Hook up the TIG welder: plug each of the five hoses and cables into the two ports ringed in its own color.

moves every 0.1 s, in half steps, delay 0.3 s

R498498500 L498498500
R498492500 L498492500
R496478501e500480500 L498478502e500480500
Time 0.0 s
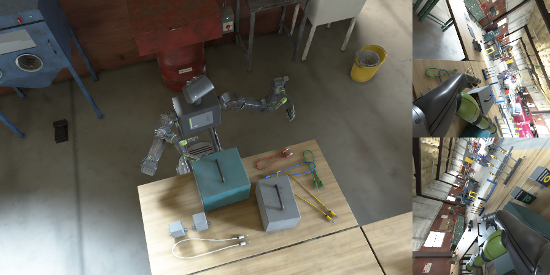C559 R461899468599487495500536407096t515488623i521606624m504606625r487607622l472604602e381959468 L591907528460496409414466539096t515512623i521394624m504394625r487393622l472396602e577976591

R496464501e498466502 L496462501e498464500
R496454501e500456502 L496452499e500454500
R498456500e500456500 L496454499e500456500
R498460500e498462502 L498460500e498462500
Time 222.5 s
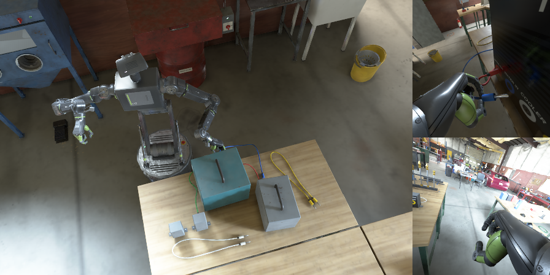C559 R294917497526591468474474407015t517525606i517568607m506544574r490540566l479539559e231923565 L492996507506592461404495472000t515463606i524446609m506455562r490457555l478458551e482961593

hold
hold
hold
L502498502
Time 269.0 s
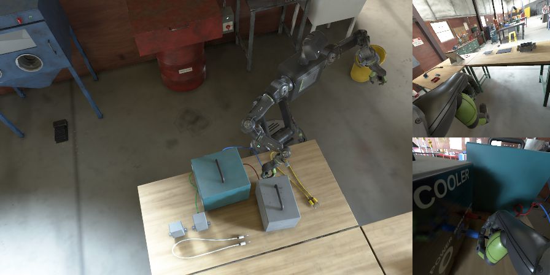C559 R570997458496585448401491494000t516537605i519554608m507545563r490542556l478542551e539939526 L750924588502591458419526553015t517474607i517432608m506457575r490460567l479461559e747918690

hold
R502496498
R502496500
hold
R502498498
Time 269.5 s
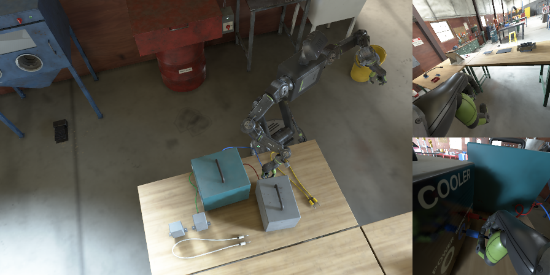C559 R570997457496585448401491494000t516537605i519554608m507545563r490542556l478542551e539939526 L750924588502591458419526553015t517474607i517432608m506457575r490460567l479461559e747918690

R503496493
R504496489
R505496483
R506496479
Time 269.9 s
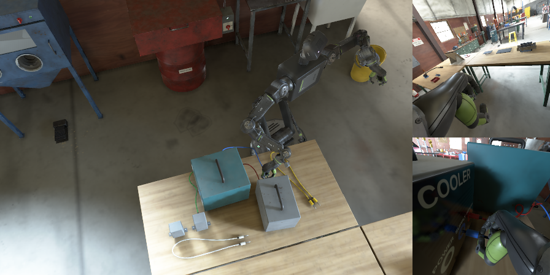C559 R570997457496585448401491494000t516537605i519554608m507545563r490542556l478542551e539939526 L750924588502591458419526553015t517474607i517432608m506457575r490460567l479461559e747918690

R507494475
R507494471
R506494469
R505496474
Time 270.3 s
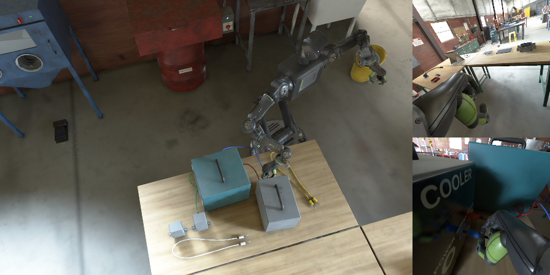C559 R570997457495586449401491494000t516537605i519554608m507545563r490542556l478542551e540940526 L750924589502591458419526553015t517474607i517432608m506457575r490460567l479461559e747918690

R508494481
R510494479
R508494479
R506494481
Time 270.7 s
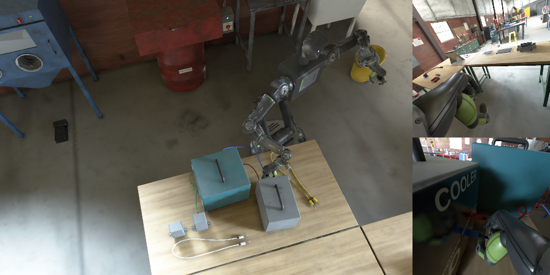C559 R571997454495586449401491494000t516537605i519554608m507545563r490542556l478542551e541941526 L750924588502591458419526553015t517474607i517432608m506457575r490460567l479461559e747918690

hold
hold
hold
R504496478
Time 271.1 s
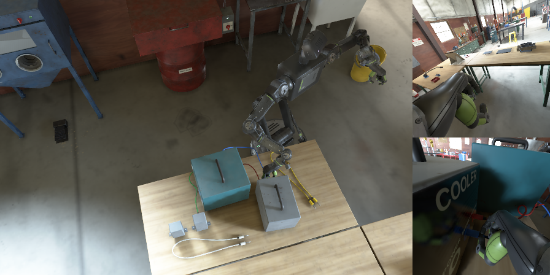C559 R571997454495586448401491494000t516537605i519554608m507545563r490542556l478542551e542942525 L750924589502591458419526553015t517474607i517432608m506457575r490460567l479461559e747918690

R502496476
R503496474
hold
R501496486
R498496498
R499496504
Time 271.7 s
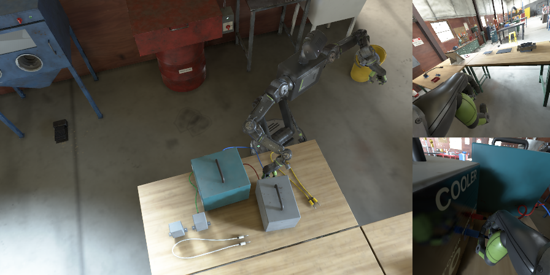C559 R571997454495586448401491494000t516537605i519554608m507545563r490542556l478542551e542942525 L750924589502591458419526553015t517474607i517432608m506457575r490460567l479461559e747918690

R499496508
hold
R502496502
hold
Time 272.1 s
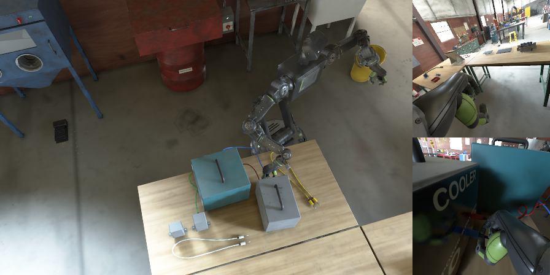C559 R571997454496585448401491494000t516537605i519554608m507545563r490542556l478542551e540940526 L750925588502591458419526552015t517474607i517432608m506457575r490460567l479461559e746918690

hold
hold
Rt503515491i504485489m500500501r500501500l500500501
Rt502506497i501496495m500499505r500499504
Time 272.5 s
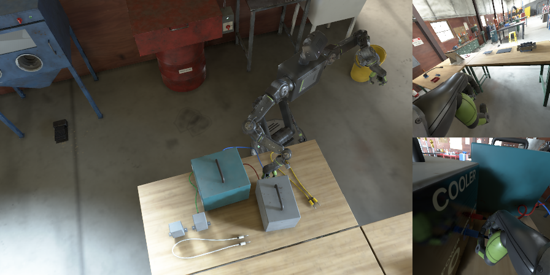C559 R571997455496585448401492494000t517537606i519554608m507545563r490542556l478542551e540940526 L750925588502591458419526553015t517474607i517432608m506457575r490460567l479461559e747918690

Rt501493500i499509499m499501507r500498508l501498505
Rt500489502i498513500m499499509r500499506l501497508
Rt500488502i498514500r500500503
Rt500493500i499507500m500499504r500500502
Rt500498499i500501500
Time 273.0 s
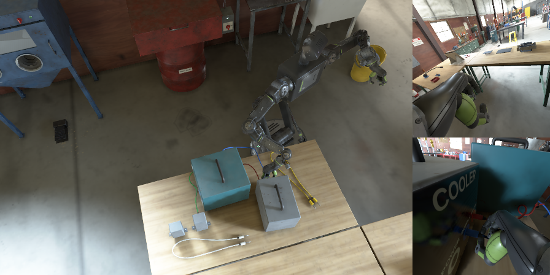C559 R571997455496585448401492494000t517536606i519557607m507545567r490541560l478541553e540940526 L750925588502591458419526553015t517474607i517432608m506457575r490460567l479461559e747918690

Rr500500502
Rt500501500r500500502
hold
hold
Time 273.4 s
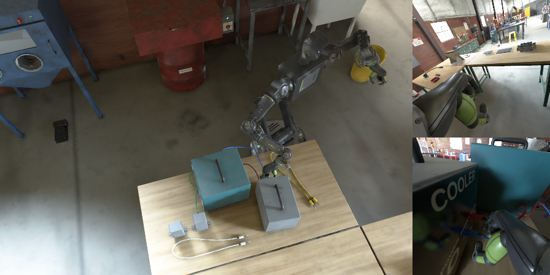C559 R571997455496585448401492494015t517525606i517568608m506544574r490541565l479539559e540940526 L750925588502591458419526553015t517474607i517432608m506457575r490460567l479461559e747918690

R498478510
R501456518500498500500
R512430523502496500500
R526414523504494499500e493462495
R542408516504492499500e504476489
R549414509504492499500
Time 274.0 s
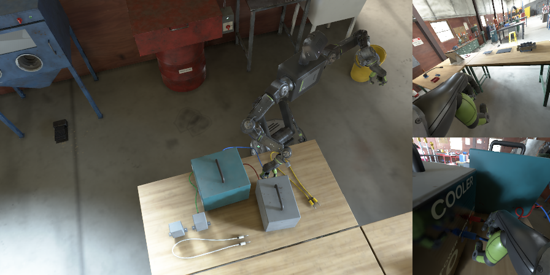C559 R571992457496585448401491493015t517526606i517568608m506544574r490541566l479539559e538937526 L750925588502591458419526553015t517474607i517432608m506457575r490460567l479461559e747918690

R544434504504494499500
R533454500504496499500e519504483
R527464499502496500500e516480481
R526466501502496500500e514460478
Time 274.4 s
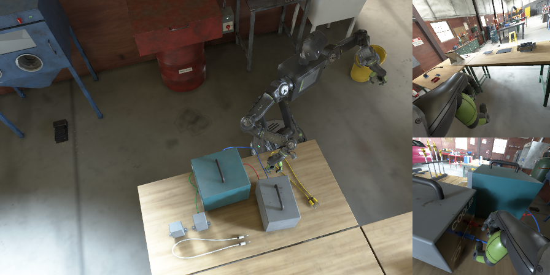C559 R579974460499587450401492488015t517526606i517568608m506544574r490541566l479539559e539932524 L750924588502591458419526553015t517474607i517432608m506457575r490460567l479461559e747918690

R526466501502498498500e512454480
R527464499502498498500e518456479
R529464497502496498500e518458481 Le500498500
R531464496502496498500e518458481
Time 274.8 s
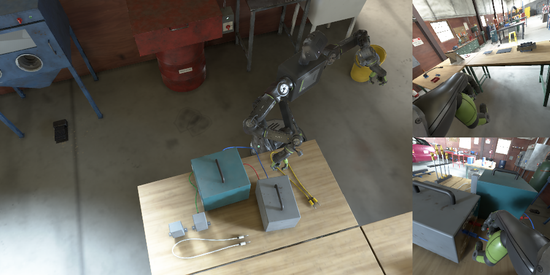C559 R586966460501588452402493484015t517526606i517568608m506544574r490541566l479539559e543929520 L750924588502591458419526553015t517474607i517432608m506457575r490460567l479461559e747918690

R532462494502496498500e522460480
R548456484504494501500e540462473 Le502498502
R567452470504492501500e562466465
R578460453504490499500e572474463
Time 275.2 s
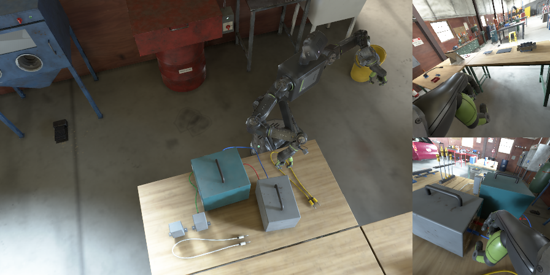C559 R592958460503589454402494482015t517526606i517568608m506544574r490541566l479539559e547920516 L750925588502591458419526553015t517474607i517432608m506457575r490460567l479461559e747918690

R580474444506490499500e578482466
R577488437506490499500
R573494434504490499500
R572500432504490499500
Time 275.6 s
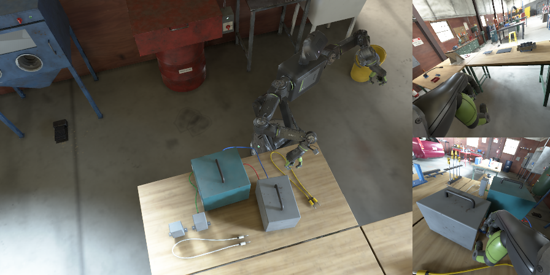C559 R606950453505590457403495476015t517526606i517568608m506544574r490541566l479539559e559913509 L750925588502591458419526553015t517474607i517432608m506457575r490460567l479461559e747918690

R572506432504492501500
R567524437504490501500e596504487
R559544444504488499500e585512493
R540568461504488499500
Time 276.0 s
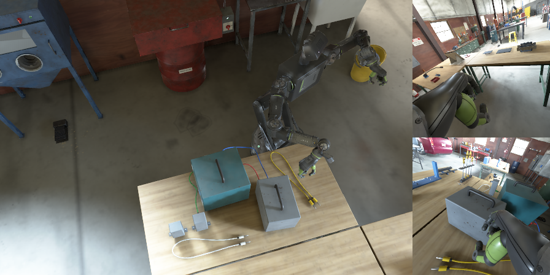C559 R623948439508592463405496469015t517526606i517568608m506544574r490541566l479539559e577911503 L750925588502591458419526553015t517474607i517432608m506457575r490460567l479461559e747918690

R520588477504490501500
R504602489504490501500
R499602496504490499500
R496600501504492499500
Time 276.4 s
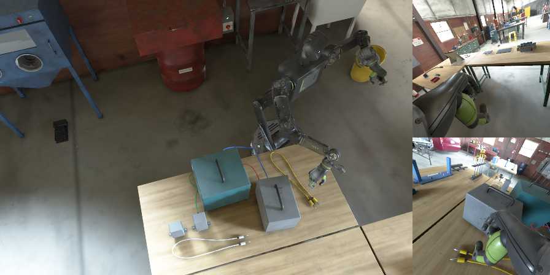C559 R636958427511594468408498462015t517526606i517568608m506544574r490541566l479539559e595914502 L750925588502591458419526553015t517474607i517432608m506457575r490460567l479461559e747918690

R496600501506492501500e517542505
R498588502504492501500
R498572502502494500500
R498554502502496500500
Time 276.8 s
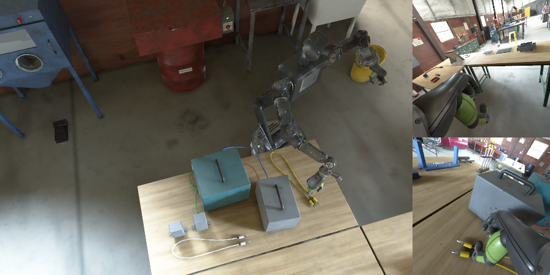C559 R637980426513595472410499456015t517526606i517568608m506544574r490541566l479539559e598925502 L750924588502591458419526553015t517474607i517432608m506457575r490460567l479461559e747919690

R498538502
R498520502
hold
hold
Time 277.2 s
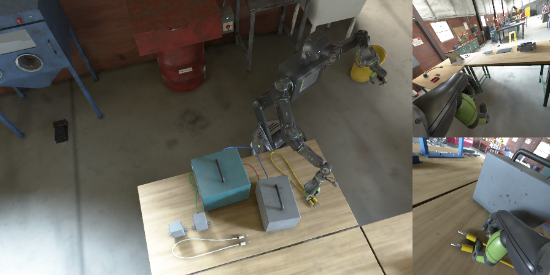C559 R637997426513596475412499452015t517526606i517568608m506544574r490541566l479539559e601932504 L750925588502591458419526553015t517474607i517432608m506457575r490460567l479461559e747918690

hold
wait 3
R497496504
hold
hold
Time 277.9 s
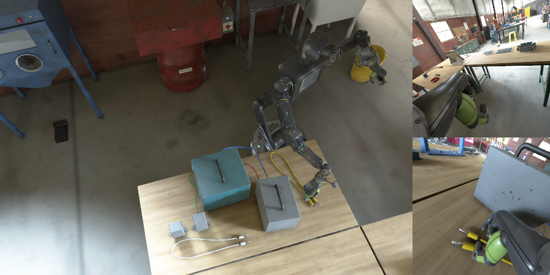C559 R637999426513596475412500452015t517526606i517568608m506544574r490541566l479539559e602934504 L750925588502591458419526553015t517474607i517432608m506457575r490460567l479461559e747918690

hold
R487514502t500501500i500498500
R481532503500502500500t500507498i501493498m500500498r500500498l500501499
R481544503t500503499i500497499m500499500r500499500l500501500
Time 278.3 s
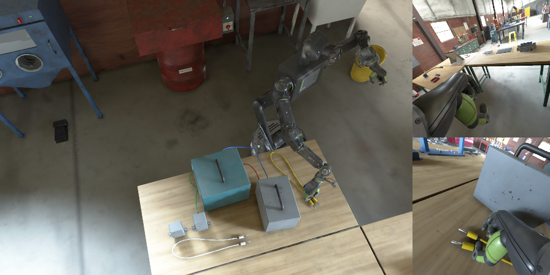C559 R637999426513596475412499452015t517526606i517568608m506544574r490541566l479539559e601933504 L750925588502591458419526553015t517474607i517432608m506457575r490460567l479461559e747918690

R487542504500502498500t501509497i502492497m500500498r500500498l500501498
R491532502t500498501i500502501m500500502r500500501l500500501
R498514502500500500500
R499508504t500493503m500500502
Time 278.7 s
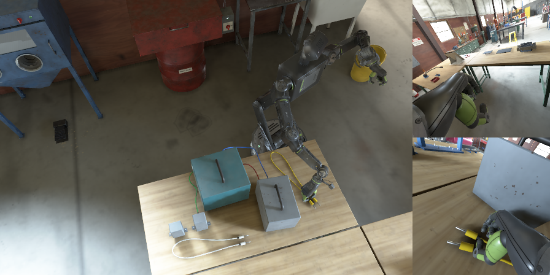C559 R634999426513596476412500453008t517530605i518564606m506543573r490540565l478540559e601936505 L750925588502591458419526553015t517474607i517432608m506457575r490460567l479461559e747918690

Ri499502501
Rt499496502
hold
hold
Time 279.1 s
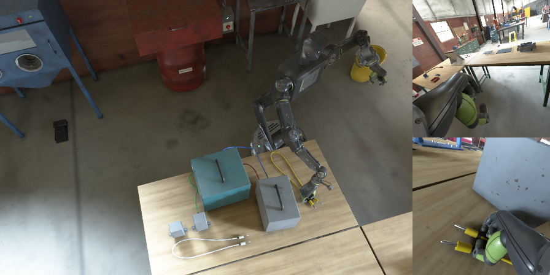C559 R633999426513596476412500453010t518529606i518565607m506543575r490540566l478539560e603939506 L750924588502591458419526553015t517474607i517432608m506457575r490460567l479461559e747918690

Rt498498501
hold
R500502502t498499501
R504500503
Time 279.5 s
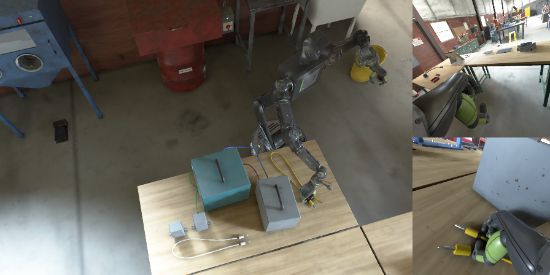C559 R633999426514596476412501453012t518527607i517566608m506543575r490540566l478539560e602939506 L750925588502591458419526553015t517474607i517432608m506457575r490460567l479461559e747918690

R506500503t500504500i501495500
Rt500505500
Ri500495500
Rt500503500i500495500
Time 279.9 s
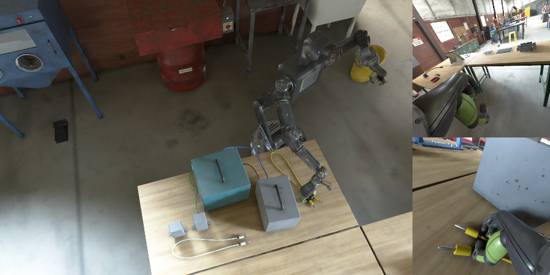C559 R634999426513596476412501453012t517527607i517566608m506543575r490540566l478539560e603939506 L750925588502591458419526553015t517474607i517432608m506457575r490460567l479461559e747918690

Ri501495500
Rt500503500i501495500
Rt500503500i501495500
Rt499504500i500495500
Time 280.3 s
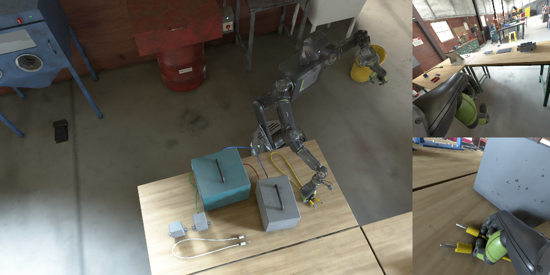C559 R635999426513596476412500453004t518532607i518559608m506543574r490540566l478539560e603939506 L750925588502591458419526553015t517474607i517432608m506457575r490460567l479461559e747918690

Rt500502500i500499500
Rt500507496i501493495m500500498r500500499l501500499
Rt501514492i503486491m500500497r500500497l501500497
Rt502519488i504482487m500500497
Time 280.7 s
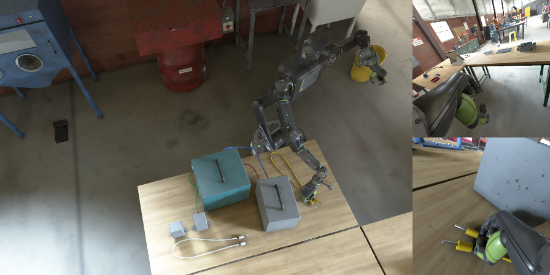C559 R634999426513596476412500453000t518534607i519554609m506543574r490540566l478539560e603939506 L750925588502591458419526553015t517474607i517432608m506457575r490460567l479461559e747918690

Rm500500497r500500497l500500497
Ri504483488m500500497r500500497
Rm500500497l500500498
Rm500500497r499500497l501501498
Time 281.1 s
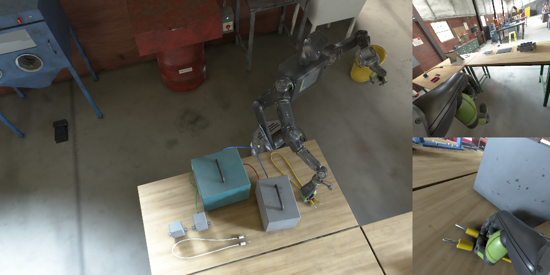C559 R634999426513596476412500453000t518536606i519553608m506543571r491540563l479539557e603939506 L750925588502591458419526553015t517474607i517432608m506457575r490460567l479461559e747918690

Rm500500497l501501498
Rm500500497r500501497l500501498
hold
R498494502m500501497r500501498l500501498
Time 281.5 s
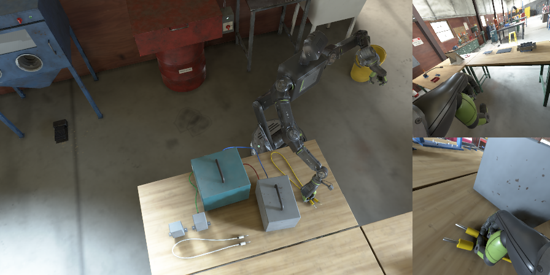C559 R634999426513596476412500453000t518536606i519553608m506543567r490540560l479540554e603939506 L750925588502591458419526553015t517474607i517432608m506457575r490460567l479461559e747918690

R498484502498498500500
R495462505494498497500t502516490i504484489r499501499e465476489
R492434509489498494500t501512494i503488493m500501499r500501499l500501499e442458485
R490416512487496492500t500508496i502491495m500501499r500501499
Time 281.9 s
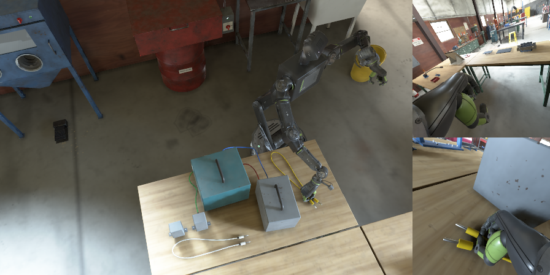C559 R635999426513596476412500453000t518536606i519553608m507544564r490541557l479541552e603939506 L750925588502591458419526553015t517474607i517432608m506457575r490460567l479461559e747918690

R487412518487496492500t500511494i502489493r500501499
R486414522487496492500t501513493i503487492
R485418526487496492500t501515491i503485490
R482418529487496492500t502516490i503484489e433464508
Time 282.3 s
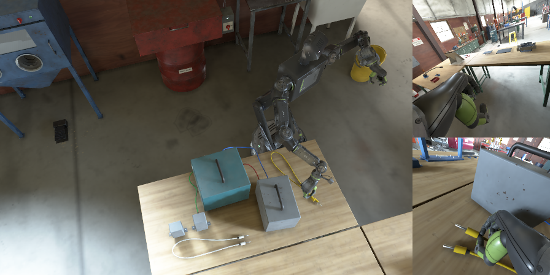C559 R633995428518593469413500451000t518536607i519553608m507545562r490542556l478542551e591931503 L750924587502591458419526553015t517474607i517432608m506457575r490460567l479461559e747919689

R480420533488496490500t502518489i504483488e439466509
R480420533488496490500t502519488i504482487e441472513
R480420533485496491500e444476516
R477422534487496492500
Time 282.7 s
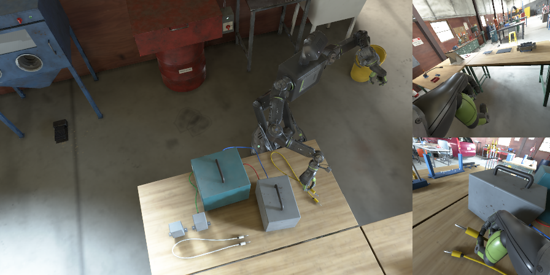C559 R630977433525588460415500448000t518536606i519553608m507545562r490543556l478542551e576924504 L750925588502591458419526553015t517474607i517432608m506457575r490460567l479461559e747919690

R480422533487496492500
R480420533487496492500
R480422533487494492500
R480420533486494489500
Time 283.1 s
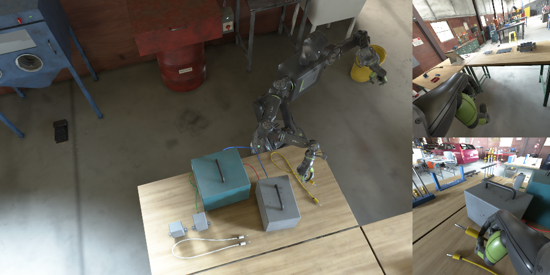C559 R625959440532582452416501446000t518536606i519553608m507545562r490543556l478542551e563918507 L750924588502591458419526553015t517474607i517432608m506457575r490460567l479461559e747919690

R477420534485496491500
R477422534487496492500
R480420533487496492500
R482426531487496492500
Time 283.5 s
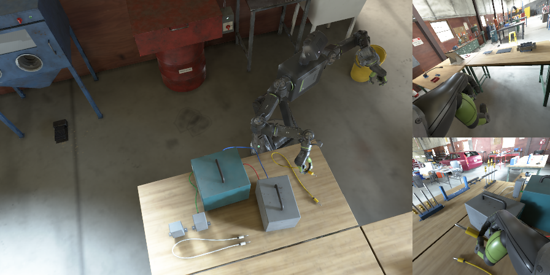C559 R621942447539574445418501442000t518536606i519553608m507545562r490543556l478542551e553915512 L750925588502591458419526553015t517474607i517432608m506457575r490460567l479461559e747919690

R485436528489496492500
R486448522491498494500
R489458516493498495500
R492472511
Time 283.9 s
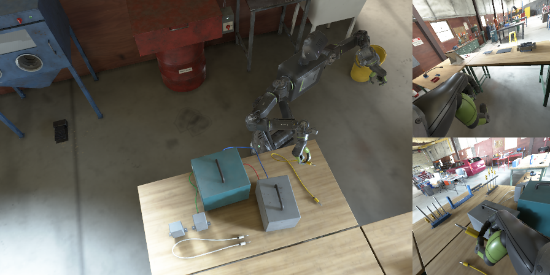C559 R617926453545566440420500440000t518536606i519553608m507545562r490543556l478542551e545913517 L750925588502591458419526553015t517474607i517432608m506457575r490460567l479461559e747919690

hold
hold
R500498502
hold
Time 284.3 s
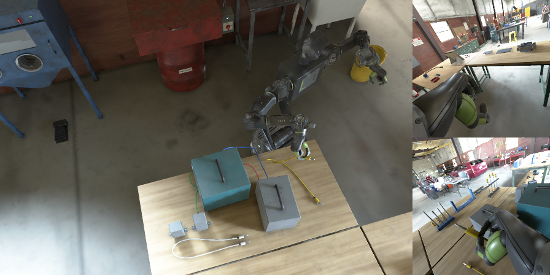C559 R615918456548562438421500439000t518536606i519553608m507545562r490543556l478542551e542913519 L750925588502591458419526553015t517474607i517432608m506457575r490460567l479461559e747919690

hold
hold
B496497498
B490490496
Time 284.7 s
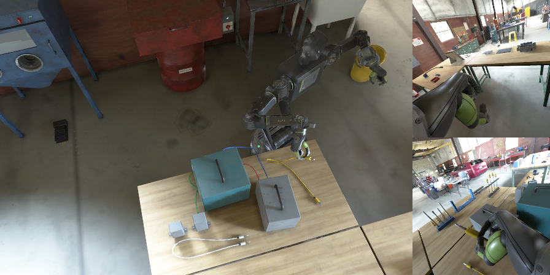C559 R615918456548562438421500439000t518536606i519553608m507545562r490543556l478542551e542912519 L750925588502591458419526553015t517474607i517432608m506457575r490460567l479461559e747919690

B482483493
B475477490
Rt502517490i504484489 B469471486
Rt501513493i503487492r500501499 B463465484
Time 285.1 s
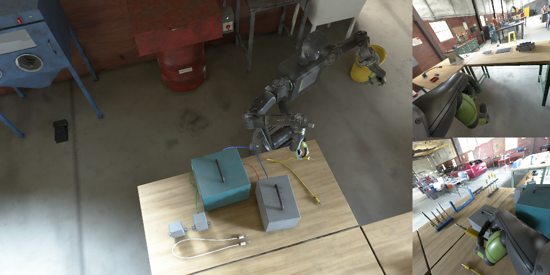C559 R612918457547562437420500440000t518536606i519553608m507545562r490543556l478542551e539912520 L748925587501591458419525553015t517474607i517432608m506457575r490460567l479461559e745919689

Rt501509495i502491494 B458461482
B454458481
B452456480
Rr499500500 B450455479
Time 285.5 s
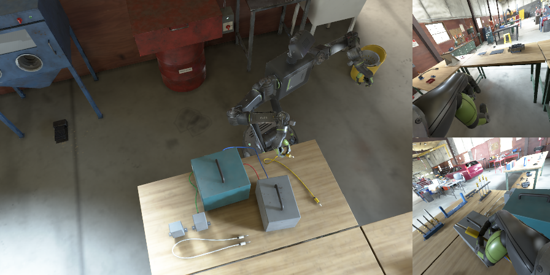C559 R584918462545562435418500443000t518536607i519553608m507545562r490543555l478542551e517913528 L725925586500591458422526557015t517474607i517432608m506457575r490460567l479461559e730919688

B450454479
B450455479
B452456479
B455459481
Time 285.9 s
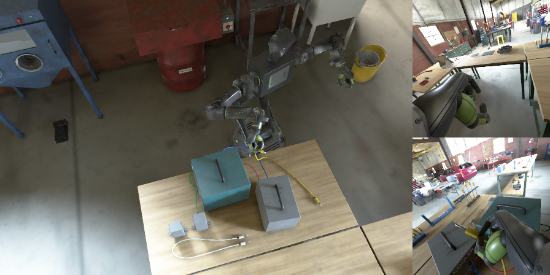C559 R546918470541562433414500448000t518535607i519553608m507545562r490543555l478542550e485912540 L694924586497591458426526561015t517474607i517432608m506457575r490460567l479461559e706919687

B459462483
B463466485
B469471486
B476477489
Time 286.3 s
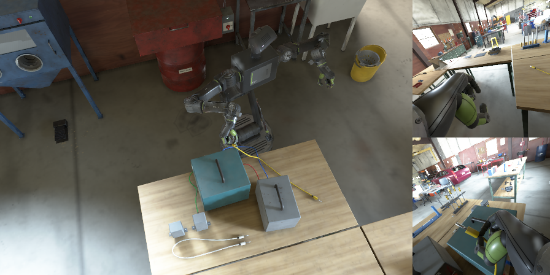C559 R509918481537562430411501454000t518535607i519553608m507545562r489543555l478542550e452912554 L664924587495591458429526566015t517474607i517432608m506457575r490460567l479461559e682919688

B483484492
B490490496
hold
hold
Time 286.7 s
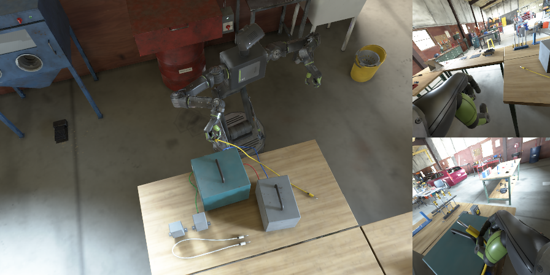C559 R486918489534562429410501457000t518535607i519553608m507545562r489543555l478542550e431912565 L646924590493591458432526568015t517474607i517432608m506457575r490460567l479461559e666919689

hold
hold
hold
hold
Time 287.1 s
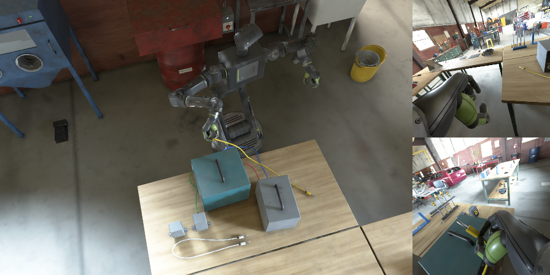C559 R485918490534562429410500457000t518535607i519553608m507545562r489543555l478542550e427912567 L645925589493591459432526569015t517474607i517432608m506457575r490460567l479461559e663919690

hold
hold
hold
R500506512502500500500
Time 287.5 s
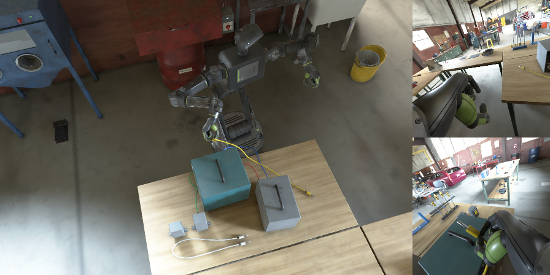C559 R484918490534562429409500457000t518535607i519553608m507545562r489543555l478542550e427912567 L644924589493591459432526569015t517474607i517432608m506457575r490460567l479461559e663919690

R497518526504500503500
R494534544506500503500
R493548558509500504500
R494554564511500504500
